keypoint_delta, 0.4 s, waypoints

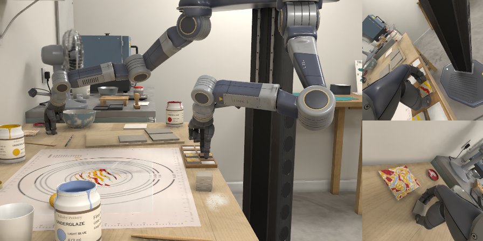R -531 332 1652, 0 100 0, -53 0 85, 33, tips 15 23 124, 23 72 125, 6 72 125, -9 40 58, -21 40 53. L 80 320 1263, 0 100 0, 2 0 -100, 46, tips 15 -16 124, 24 -78 126, 7 -77 125, -10 -41 63, -21 -40 56. Base. Camera 1206, 0 17 99, 100 0 0

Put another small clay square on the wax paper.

R500498500493499512509500488t500513497i499493499m500494498r500501499l500501498 L500500504499501495499501504t500500500i500500500m500500500r500500503l500500502 B500500500
